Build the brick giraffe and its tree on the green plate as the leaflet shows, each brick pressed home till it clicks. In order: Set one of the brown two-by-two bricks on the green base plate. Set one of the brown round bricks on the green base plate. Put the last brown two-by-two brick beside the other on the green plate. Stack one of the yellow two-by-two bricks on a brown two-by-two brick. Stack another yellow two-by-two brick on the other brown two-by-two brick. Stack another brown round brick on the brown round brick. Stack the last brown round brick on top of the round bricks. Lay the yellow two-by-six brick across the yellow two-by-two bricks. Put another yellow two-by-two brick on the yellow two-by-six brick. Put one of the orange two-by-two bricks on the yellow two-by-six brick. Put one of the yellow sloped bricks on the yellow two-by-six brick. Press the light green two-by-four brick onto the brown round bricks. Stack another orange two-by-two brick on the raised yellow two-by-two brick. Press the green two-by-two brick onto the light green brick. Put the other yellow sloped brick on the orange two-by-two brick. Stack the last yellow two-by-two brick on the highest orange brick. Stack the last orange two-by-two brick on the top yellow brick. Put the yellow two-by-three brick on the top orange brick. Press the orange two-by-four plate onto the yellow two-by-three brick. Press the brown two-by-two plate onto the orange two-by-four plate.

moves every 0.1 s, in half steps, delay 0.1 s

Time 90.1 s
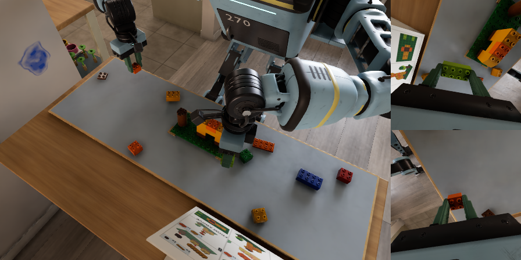C555 R444652423500600500432500427031e416587494 L520637328500600499530501595062e598584333

L441486579501512498500
L440492580502512501500
L440496580502512501500
L442502582500512500500e431494523
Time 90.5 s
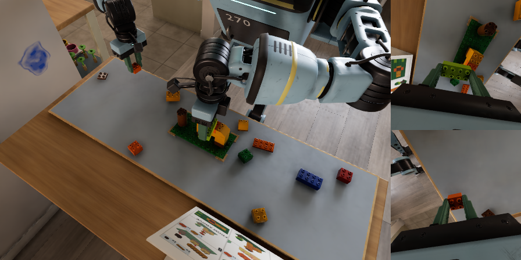C555 R444652423500600500432500427031e416587494 L507634346500600500539500592062e585581336

L441504579500512500500e434496525
L446508573500512500500e441500526
L453512565502512501500e443502528
L460518553499512502500
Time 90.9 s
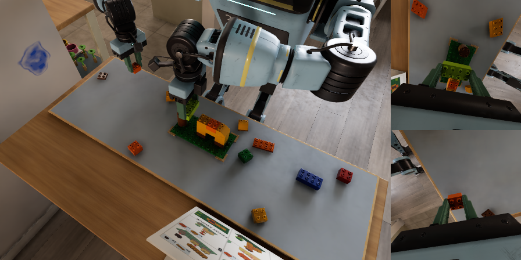C555 R444651423500600500432500427031e416587494 L494635363501600500548500588062e570581341

L469520539499510502500
L485520521502506501500
L495520506
L500512500500502500500
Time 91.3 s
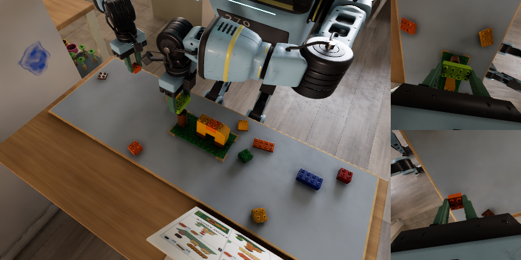C555 R444652423500600500432500427031e416587494 L489640370500600500553500585062e562583345

hold
hold
hold
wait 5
L505510497496500507500
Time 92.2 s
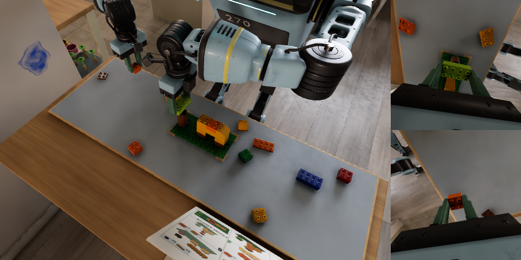C555 R444652423500600500432500427031e416587494 L489641370500600500554500584062e562584345

L510518495493500518500
L510518495493500518500
L504512498494500513500
L500508500
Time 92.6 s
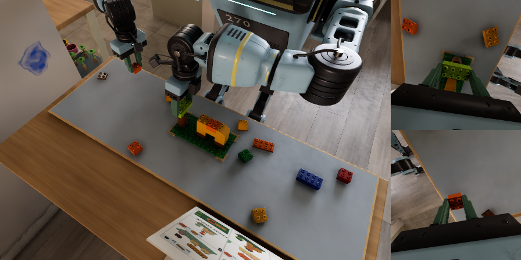C555 R445652423500600500432500427031e416587494 L490643369491599496553508584062e567585342

L497506500500500503500
L496504499
L494504498
L494504498502500494500
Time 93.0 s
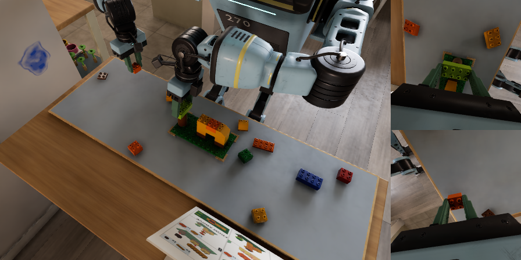C555 R444652423500600500432500427031e416587494 L490645369487599495553511584062e568586342

R500500500 L497508500506500487500
L497516500506500484500
L500526500506500484500
L500524500
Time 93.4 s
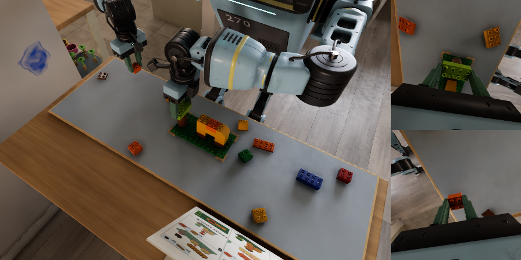C555 R445651423500600500432500427031e416587494 L489646369496600498553504584062e564587343

hold
L500522500501500498500
hold
hold
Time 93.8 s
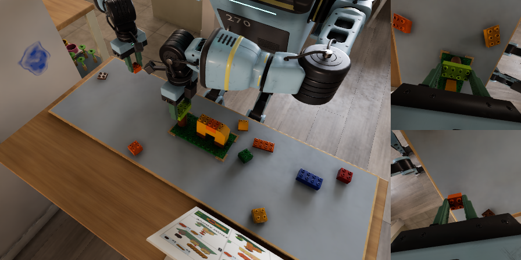C555 R445651423500600500432500427031e416587494 L489646369500600500553500585062e562587344

L500512500
L500504500500500500510
L500502500
hold
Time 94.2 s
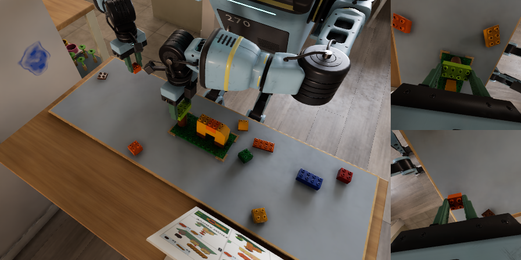C555 R444652423500600500432500427031e416587494 L489646369500600500553500585070e563587344

hold
L500496500
L501484498500502500500e503484500
L505470497500504500500
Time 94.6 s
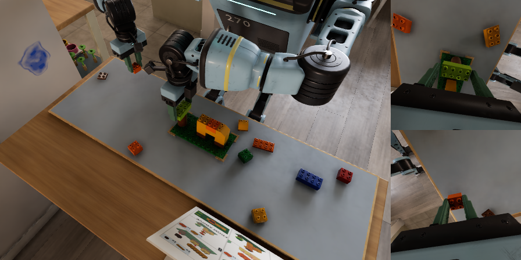C555 R444652423500600500432500427031e416587494 L489646369500600500554500584072e563587344

L522466487500508500500
L540466474500514500476
L559466458500516500500
L573468451500516500500
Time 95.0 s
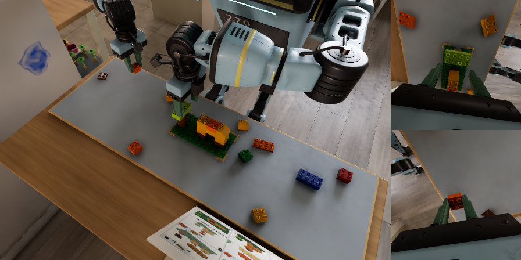C555 R444652423500600500432500427031e416587494 L496638364500600500560500580057e568583342

L581474445500516500500e583484470
L586484442500516497500e587488474
L587494443500516497500e592500478
L586504442500516500500e592506484
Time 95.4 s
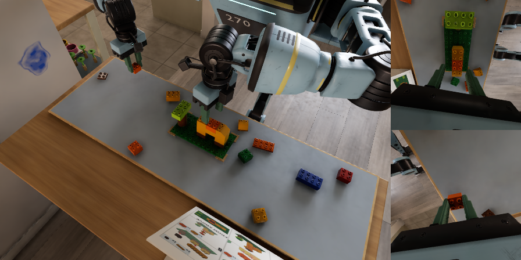C555 R445652423500600500432500427031e416587494 L514633352500600500570500572048e587581335

L583518442500516500500
L581536445500516500500
L565556458501514498500
L546566468500514497500
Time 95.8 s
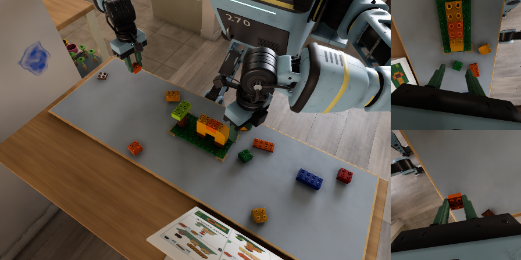C555 R445652423500600500432500427031e416587494 L532639340499600500578500563048e607584333

L527566481498516499500
L513558490500516500500e513520500
L505542497500512500500
L501526498
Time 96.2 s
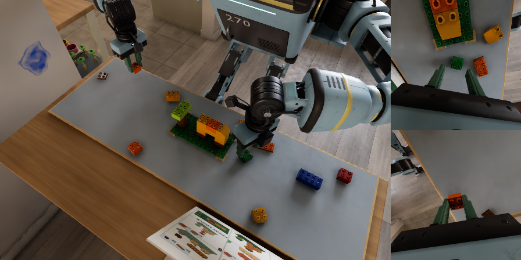C555 R445652423500600500432500427031e416587494 L538652337500600501585500553048e614591333

L500514500500502500500
hold
hold
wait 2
L500510506
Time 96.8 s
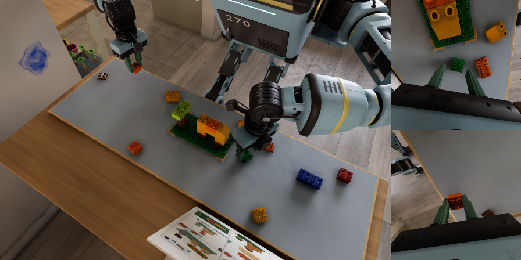C555 R444652423500600500432500427031e416587494 L538655337500600500586500552048e614592333

L501522508
L500528506
L502526501
L500520500
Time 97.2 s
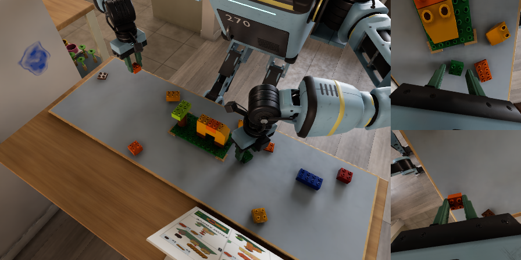C555 R445652423500600500432500427031e416587494 L538659338500600500586500552048e614594333

L500514500
hold
hold
L500500500499500502460
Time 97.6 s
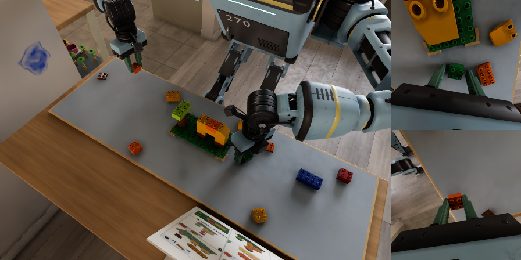C555 R445652423500600500432500427031e416587494 L538662338500600501586500552048e614596333

L500500500500500500460
L500500500500500500460
L498500499500500500469
L500498500
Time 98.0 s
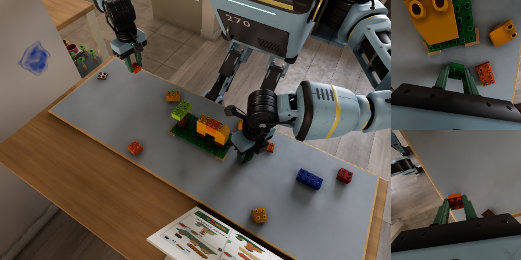C555 R445652423500600500432500427031e416587494 L538662338500600500586500552031e614596333

L500486500
L500474500
L500462500
L500456500
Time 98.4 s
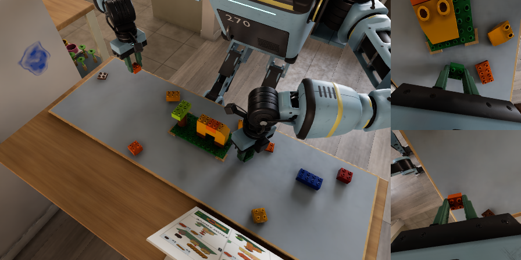C555 R445652423500600500432500427031e416587494 L538659338500600500586500552030e614595333

L500470500
hold
hold
L499486502500494500500e500486500
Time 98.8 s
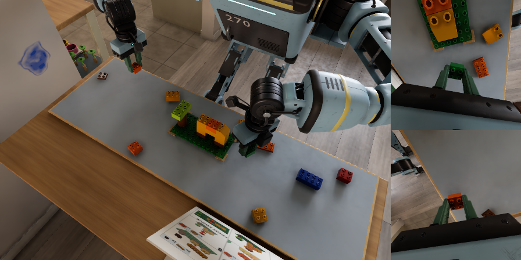C555 R444652423500600500432500427031e416587494 L538653338500600500586500552030e615592333

L497468503500488500500
L492452506500486500500
L483442511500486500500
L466432521500486500500
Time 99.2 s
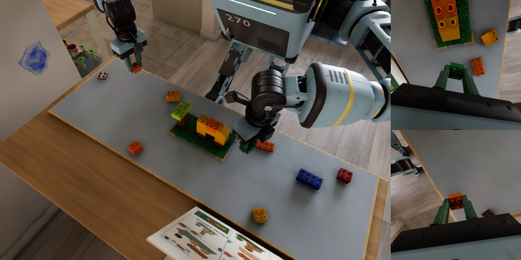C555 R445652423500600500432500427031e416587494 L537647338500600500582500558030e614589333

L452432532500484500500
L435440542500484500500e429464503
L425456549500486500500e417464508
L418470554500486500500
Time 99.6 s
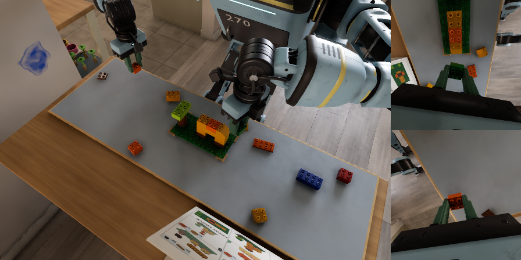C555 R445652423500600500432500427031e416587494 L527632345500600500574500567030e603581333

L414482555500486500500
L414494555500486500500
L414500555502484501500e409490530
L419510552500484503500
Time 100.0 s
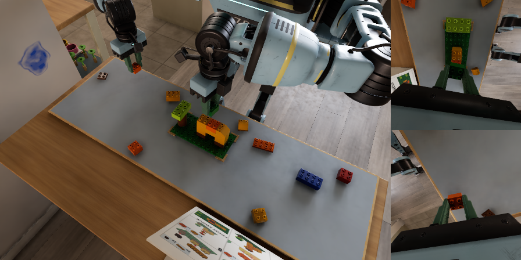C555 R445652423500600500432500427031e416587494 L508628357501600500566500575030e582578337

L429516547499486502500
L444522539500486500500
L458524528502486501500
L477526515500490503500
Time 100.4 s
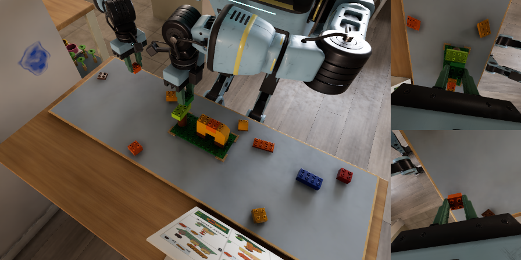C555 R444652423500600500432500427031e416587494 L492631367501600500557500582030e565578344

L492524504
L499514502500500500500
hold
hold
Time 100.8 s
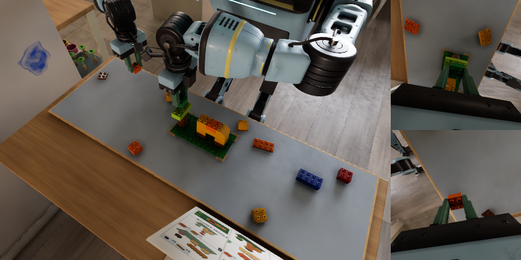C555 R445652423500600500432500427031e416587494 L489636369500600500553500585030e562581345

hold
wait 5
L505510497498500509500
L510518495496500517500
L508518496496498517500
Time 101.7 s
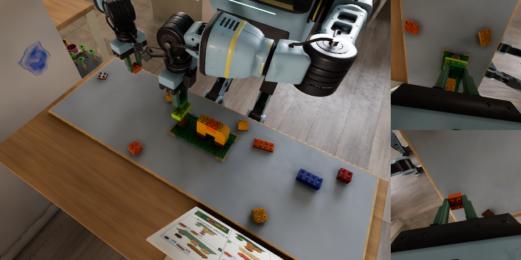C555 R444652423500600500432500427031e416587494 L489637369497600499553502585030e564582344

L503512500497500516500
L502510501e514498493
L500508500e504496498
L496504499
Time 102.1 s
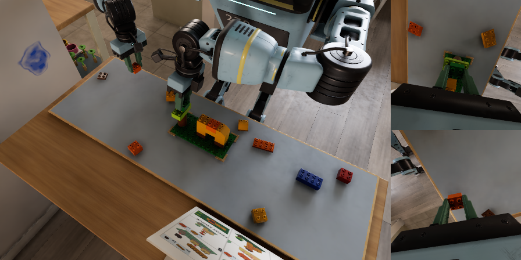C555 R445652423500600500432500427031e416587494 L490640369487599497553510584030e569583341

L491502498
L494504498501498493500
L497508500503500487500
L500516500503500484500
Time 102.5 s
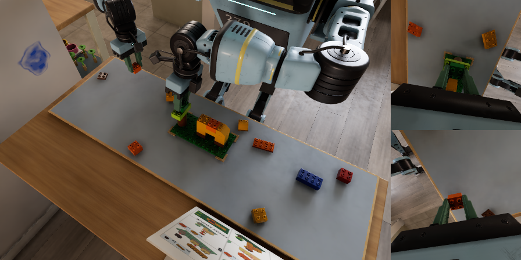C555 R445651423500600500432500427031e416587494 L489640369489599497552508585030e567583342

L500524500504500483500
L500524500
L500522500501500496500
hold
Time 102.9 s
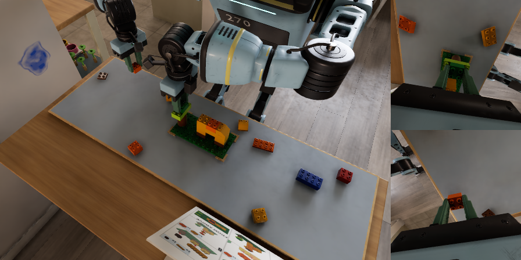C555 R445651423500600500432500427031e416587494 L489641369500600500553500585030e563584345

hold
L500510500
L500502500500500500510
L500500500
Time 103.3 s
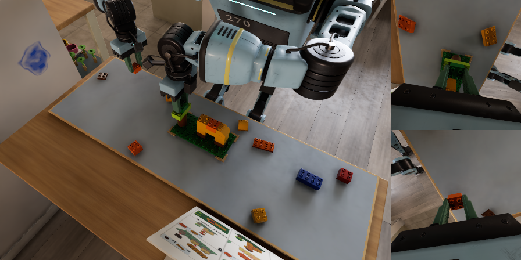C555 R445652423500600500432500427031e416587494 L489641369500600500553500585030e562584345

hold
hold
L500498500
L500484500500502500500
L504470501500506500508
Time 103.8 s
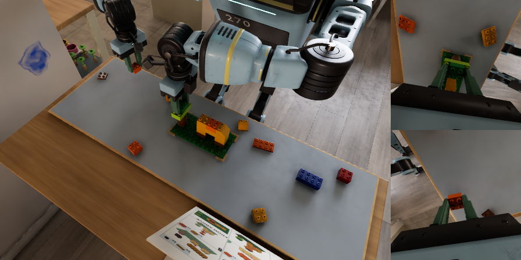C555 R445652423500600500432500427031e416587494 L489641369500600500553500585040e562584345

L524462499500516500500
L549462497500526500500
L575472492500536500500e566482469
L594486491500544500500e582490465
